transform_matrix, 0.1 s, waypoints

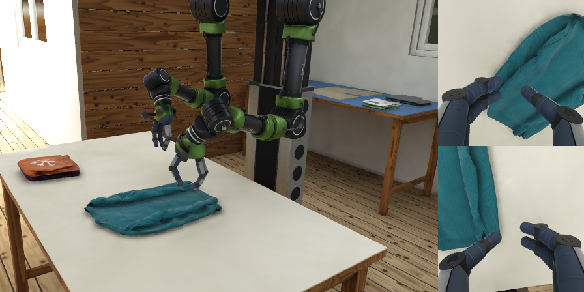R 378 -128 161, 5 -6 -100, -15 -99 5, 26, tips 0 -22 145, 12 21 146, -12 21 146. L 485 163 131, 2 -8 -100, 55 -83 8, 26, tips 0 23 146, 12 -21 147, -12 -21 147. Base. Camera 1194 1069 609, -65 -70 -30, -74 67 3
right matrix: 0.988 -0.146 0.049 0.378 -0.143 -0.988 -0.057 -0.128 0.056 0.050 -0.997 0.161; gripper: 0.026; thumb: 0.000 -0.022 0.145; index: 0.012 0.021 0.146; middle: -0.012 0.021 0.146
left matrix: 0.837 0.547 0.019 0.485 0.546 -0.834 -0.082 0.163 -0.029 0.079 -0.996 0.131; gripper: 0.026; thumb: 0.000 0.023 0.146; index: 0.012 -0.021 0.147; middle: -0.012 -0.021 0.147
base: 0.000 0.000 0.000

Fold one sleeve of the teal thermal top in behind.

right matrix: 0.990 -0.138 0.039 0.400 -0.135 -0.988 -0.077 -0.163 0.049 0.071 -0.996 0.169; gripper: 0.027
left matrix: 0.756 0.654 0.008 0.435 0.654 -0.756 -0.044 0.209 -0.023 0.039 -0.999 0.133; thumb: 0.000 0.023 0.145; middle: -0.012 -0.022 0.146
